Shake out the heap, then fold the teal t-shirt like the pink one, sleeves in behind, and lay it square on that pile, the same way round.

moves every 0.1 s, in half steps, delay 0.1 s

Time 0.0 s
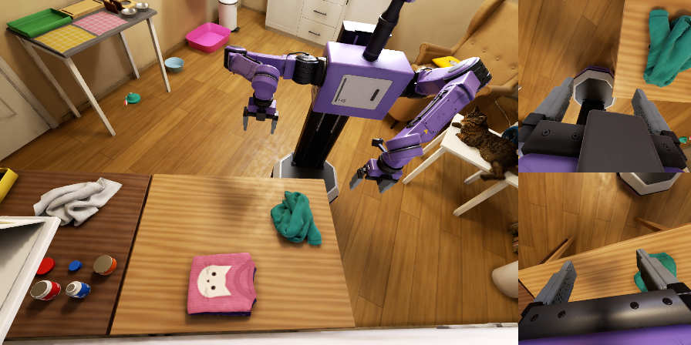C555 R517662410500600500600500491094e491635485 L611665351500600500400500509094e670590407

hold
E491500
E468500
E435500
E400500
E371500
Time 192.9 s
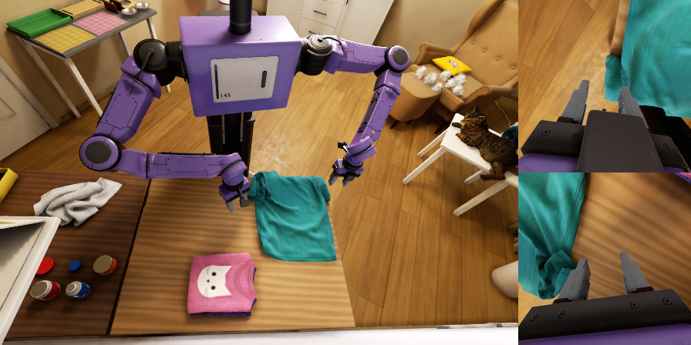C555 R500697346510599491419503442048e411629347 L601697375500600500400500499049e630604444

L488570536
L491558525
L496536514
hold
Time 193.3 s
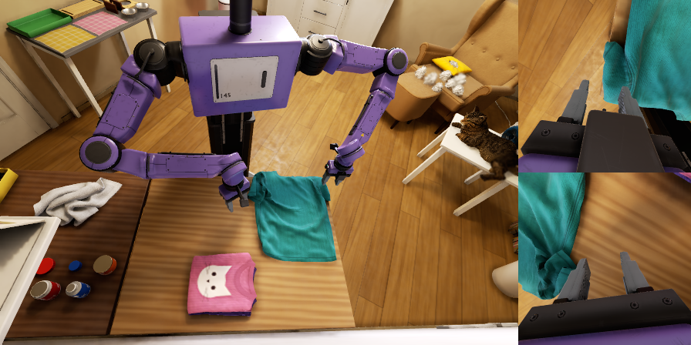C555 R500697346510599491419503442048e411629347 L599708382500600500400500499049e629605444

hold
hold
L498504499
L498512499
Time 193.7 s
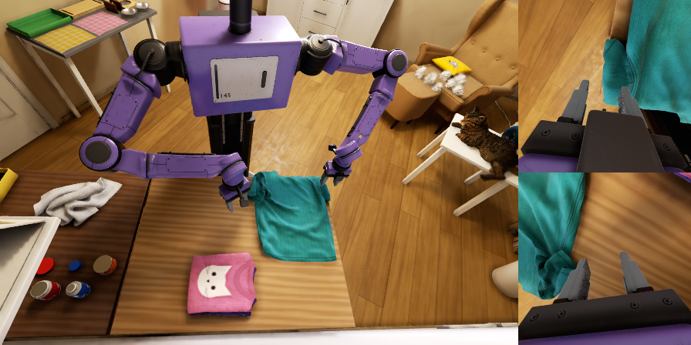C555 R500697346510599491419503442048e411629347 L599710383500600500400500499049e629606443

L496520499
L496526499
L496526499e499514487
L498522501
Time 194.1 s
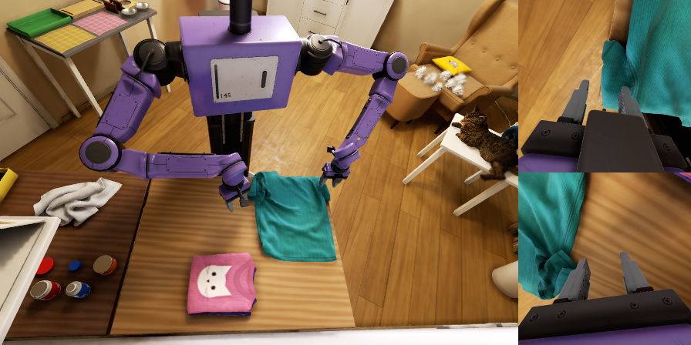C555 R500697346510599491419503442048e411629347 L598714382500600500400500499049e630607441

hold
L500504500500498500500
hold
hold
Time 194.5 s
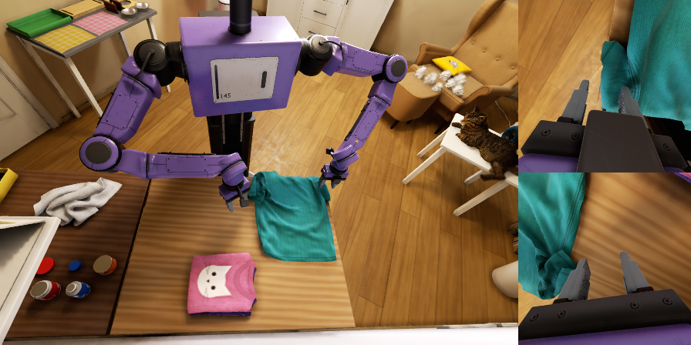C555 R500697346510599491419503442048e411630347 L598716383500600500400500499049e629608440

hold
L500502500
hold
L500504500
L500506500
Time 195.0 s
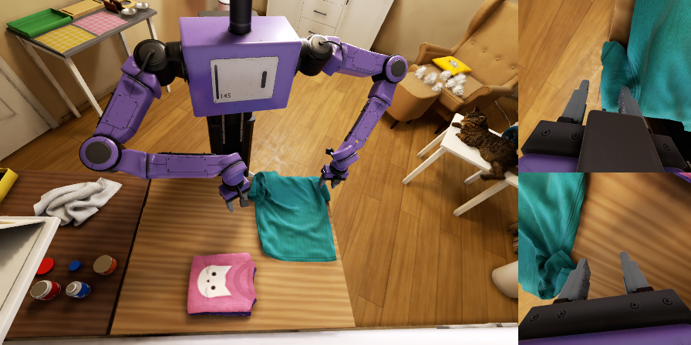C555 R500697346510599491419503442048e411630347 L598716382500600500400500498049e629608440

hold
L500506500
L500504500
L500504500
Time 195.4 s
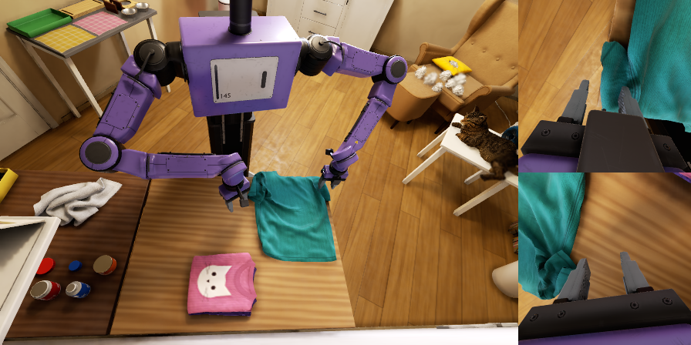C555 R500697346510599491419503442048e411630347 L598717382500600500400500498049e629609439

hold
L500502500
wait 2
L498500499500500500493
hold
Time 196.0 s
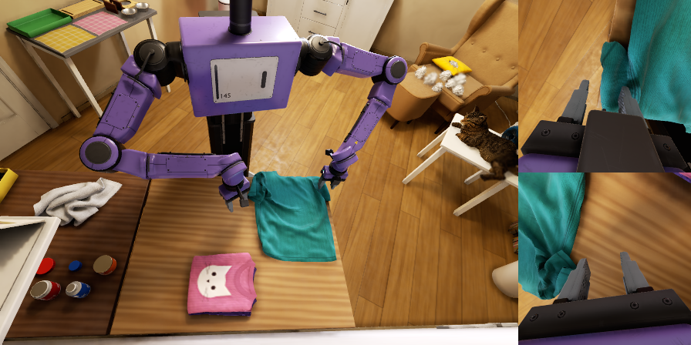C555 R500697346510599491419503442048e411630347 L598718382500600500400500498049e629609439

L496500501500500500493
L494500500
L494500500500500500493
L494500500
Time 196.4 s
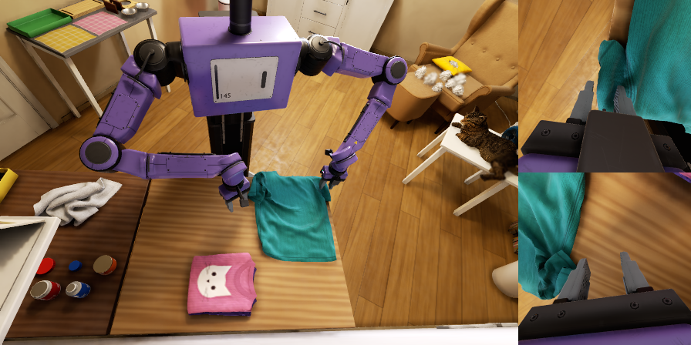C555 R500697346510599491419503442048e411630347 L597718383500600500400500498035e629609439

L494500500500500500492
L494502500
L494504500500500500493
L494504500
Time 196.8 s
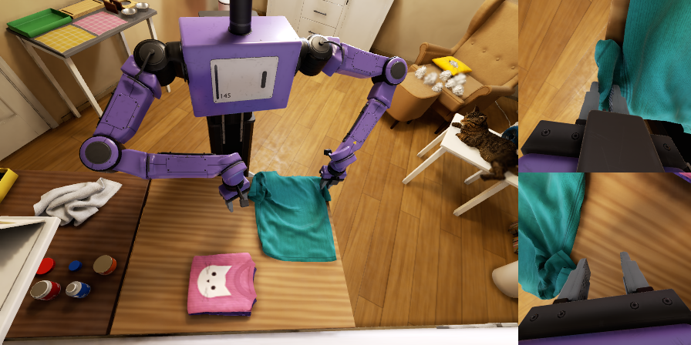C555 R500697346510599491419503442048e411630347 L596718383500600500400500498013e629609438

L494504500500500500496
hold
L496504499500500500495
L494502498
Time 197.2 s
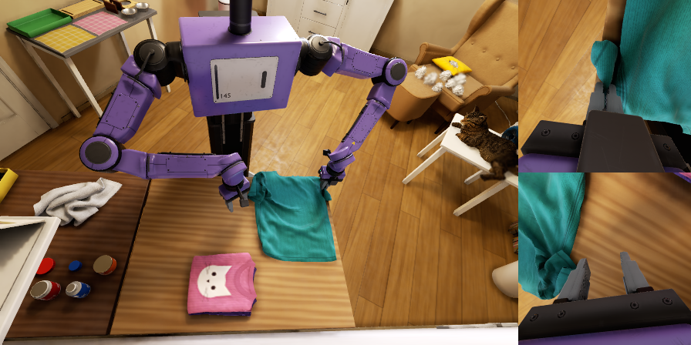C555 R500697346510599491419503442048e411630347 L595718383500600500400500498007e629610438

hold
L496502501
hold
hold
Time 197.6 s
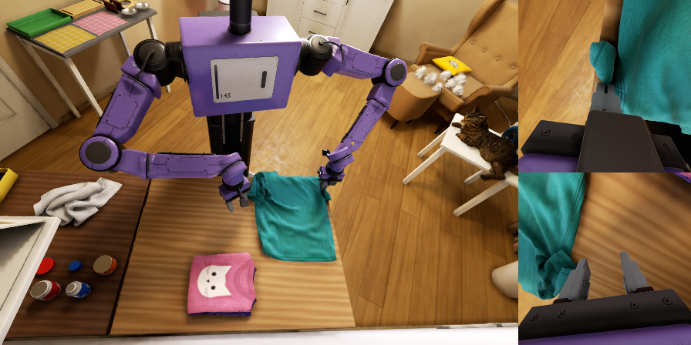C555 R500697346510599491419503442048e411630347 L595718382500600500400500498003e629610437

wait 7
L496492501501500498500
L492482500501500496500
L484468500502500492500
L476460498500500492500
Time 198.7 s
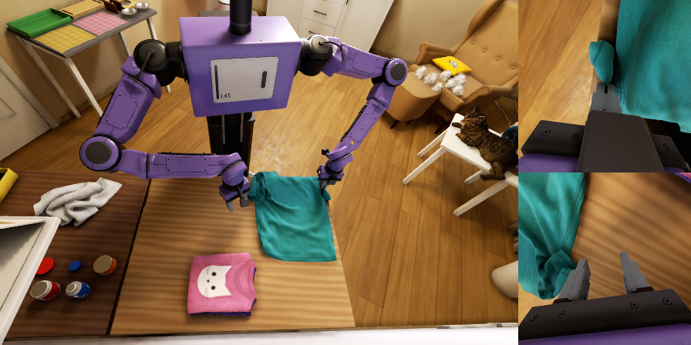C555 R500697346510599491419503442048e411630347 L594717383501600500400501499003e629610437

L468456498501500490500
L465460499501500488500
L461464498502500486500
L457468499500500485500
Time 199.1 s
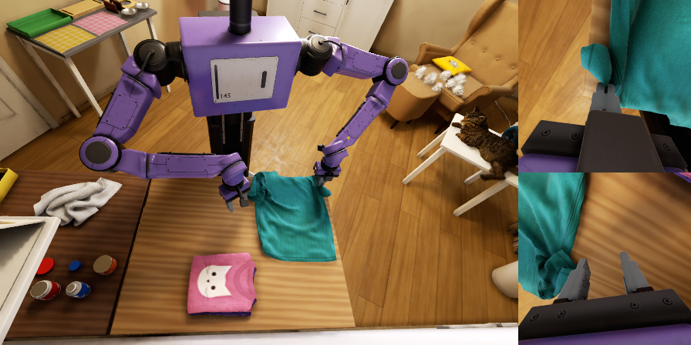C555 R500697346510599491419503442048e411630347 L589710382507600500400507498003e629609437

L452472500500500485500
L449476499500500484500
L447482498500500484500
L447488498501502482500
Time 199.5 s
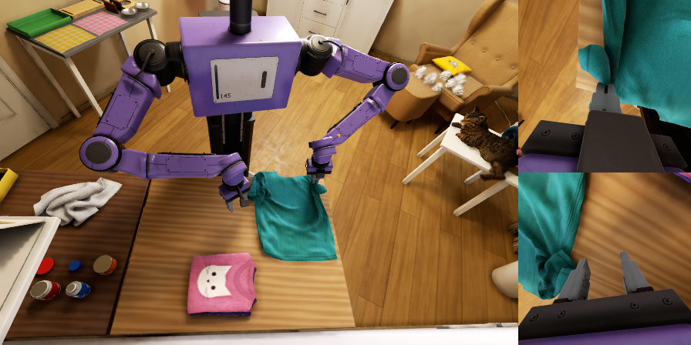C555 R500697346510599491419503442048e411630347 L581705382516599500401516499003e629610431

L447498498501500482500
L449506499501500480500e471538416
L449514499501500480500
L449518499501500480500
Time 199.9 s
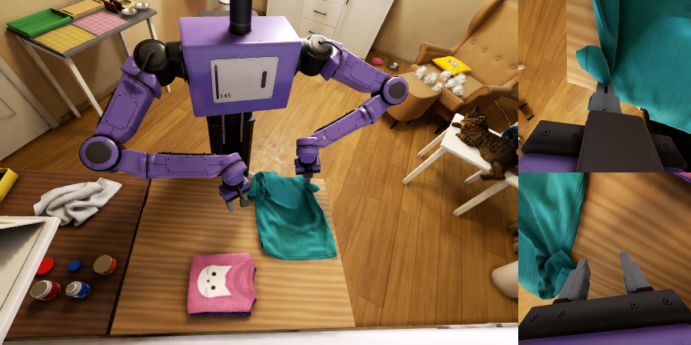C555 R500697346510599491419503442048e411629347 L572705382527596501404527499003e626615418

L451522499501500480500
L454526500501500480500
L459532499499500479500
L463534500501500482500e441544441
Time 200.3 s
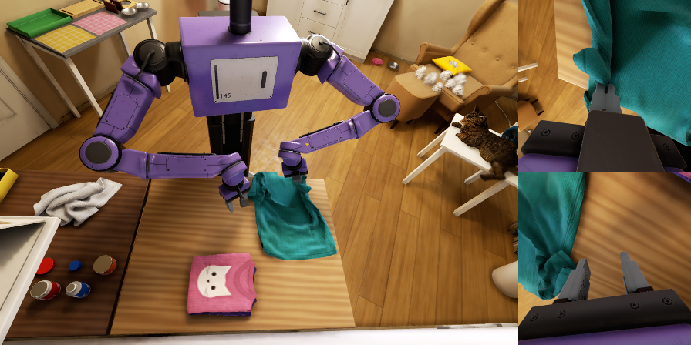C555 R500697346510599491419503442048e411629347 L564709382538592501408538499003e618621403

L469532500500500484500
L477526500501500488500
L488518499
hold
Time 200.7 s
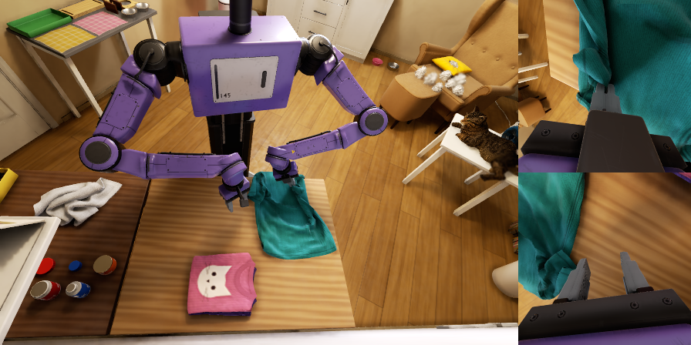C555 R500697346510599491419503442048e411629347 L559714382547588501412547499003e608628394

hold
L499500502
hold
hold
hold
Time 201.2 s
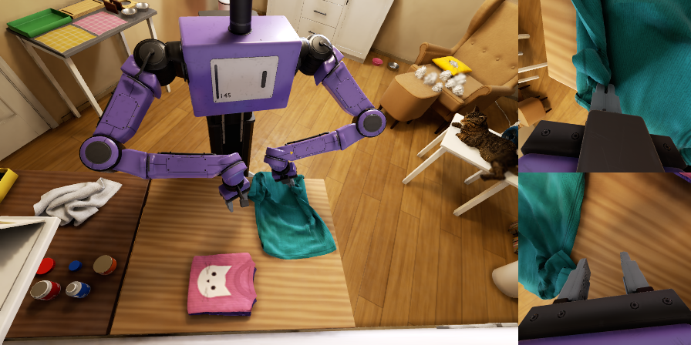C555 R500697346510599491419503442048e411629347 L559715382547588501412547499003e607629393

hold
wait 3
L500498500500500500521
hold
hold
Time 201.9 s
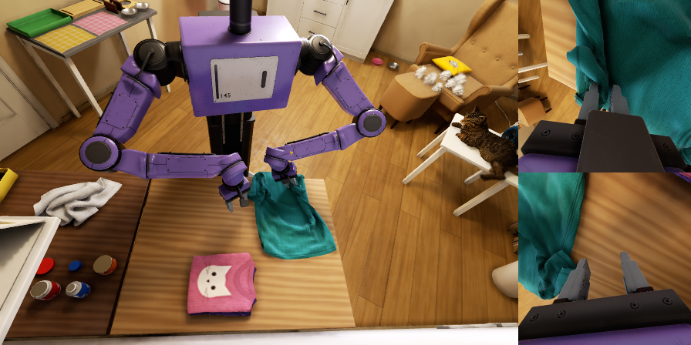C555 R500697346510599491419503442048e411629347 L559715382547588501412547499024e607629393

L500498500
L500496500
L498494499
L489486501
L481474501500500500503
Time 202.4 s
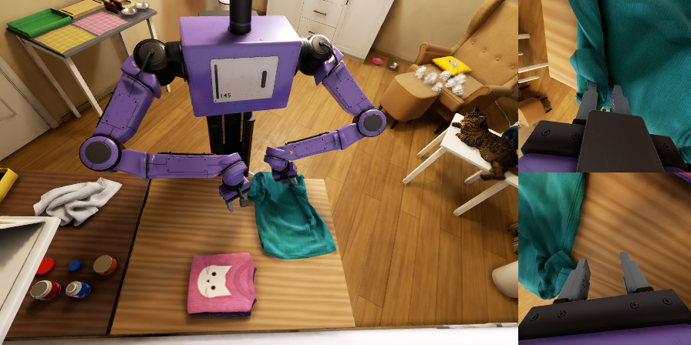C555 R500697346510599491419503442048e411629347 L559714382547588501412547499024e607628393

L473456499
L477442494499500502504e498476483
L489434480497498510500e521468506
L505436466497496518504
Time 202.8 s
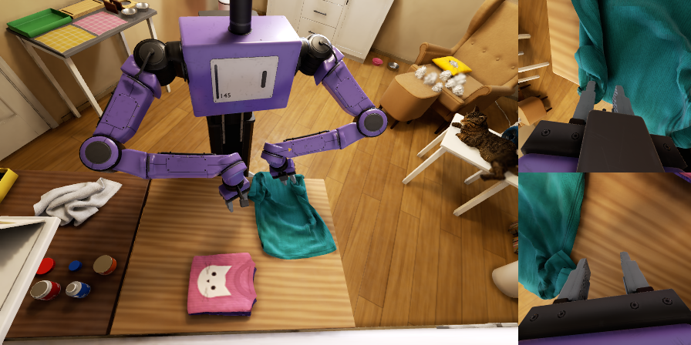C555 R500697346510599491419503442048e411629347 L555708382547588501412547499030e606626390

L525442446496494524500
L536450433497494528503
L542462426497494526500e554468562
L545474425498494524500
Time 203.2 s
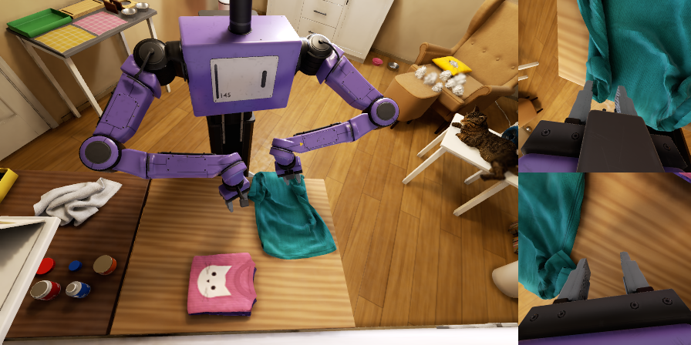C555 R500697346510599491419503442048e411629347 L557698375536593501407536496037e614619396

L548488430497494520500
L549494432497494518503
L552498435497494518500
L554500436498492516500e516492527
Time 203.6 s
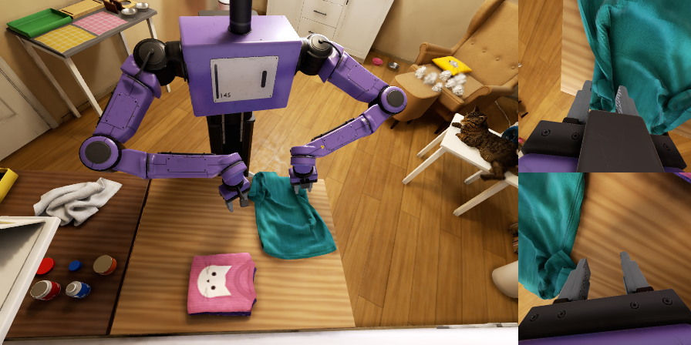C555 R500697346510599491419503442048e411629347 L565695362523597501403523492040e620615404

L556500436498492516500e514498526
L558500437498492516504
L562498438498494516500
L564500438498494514500
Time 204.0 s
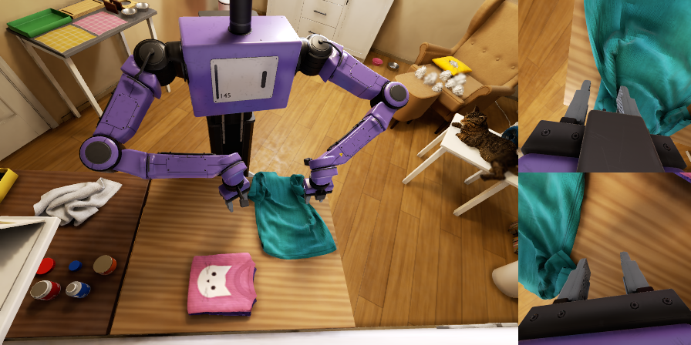C555 R500697346510599491419503442048e411629347 L574694351513599501402513488044e622614408

L566498439496492514500
L568500439496492514500
L559498447496494514500e499504502
L548500459499496510503
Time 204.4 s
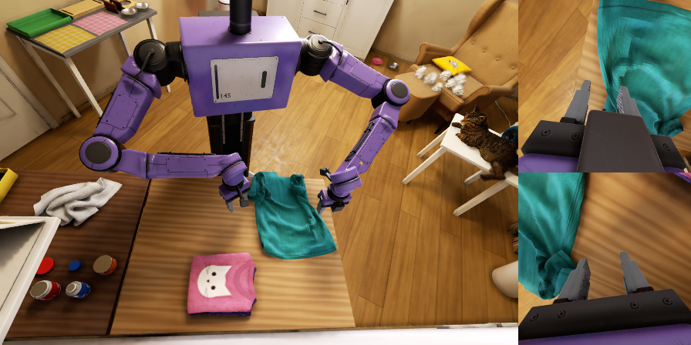C555 R500697346510599491419503442048e411629347 L586694340504600500402504483044e623613409

L529500477
L513500489499498502500
hold
hold
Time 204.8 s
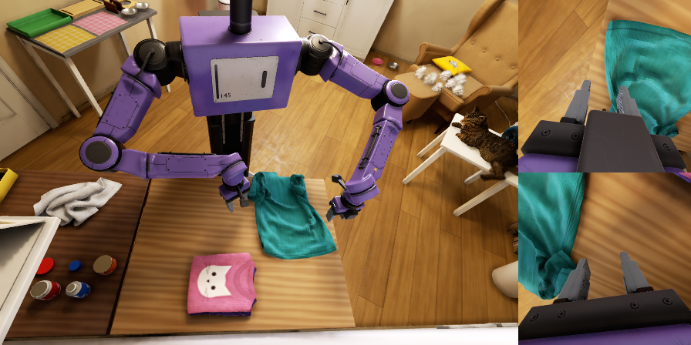C555 R500697346510599491419503442048e411629347 L591694335500600500402500482044e623614409

hold
hold
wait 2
L503504488
L507512475499498502500
